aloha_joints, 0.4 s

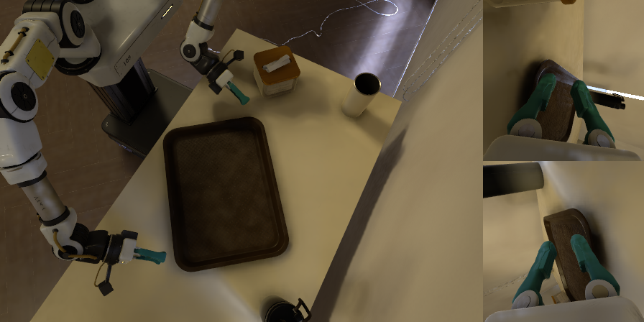R joints 61 63 11 77 -106 -53 -52, 512 -511 80, 83 30 -47, -38 -31 -87, 20. L joints 15 65 48 126 16 -74 -153, 481 -29 82, 90 -17 -40, 31 -37 87, 20. Torso joints 585. Camera 710 -448 879, -17 30 -94, 87 49 0
[0.260, 1.129, 0.846, 2.195, 0.285, -1.285, -2.668, 0.28, 1.060, 1.104, 0.190, 1.348, -1.842, -0.918, -0.904, 0.27, 0.585]

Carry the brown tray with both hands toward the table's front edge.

[0.270, 1.109, 0.863, 2.206, 0.302, -1.278, -2.675, 0.28, 1.062, 1.081, 0.191, 1.363, -1.845, -0.920, -0.895, 0.27, 0.566]
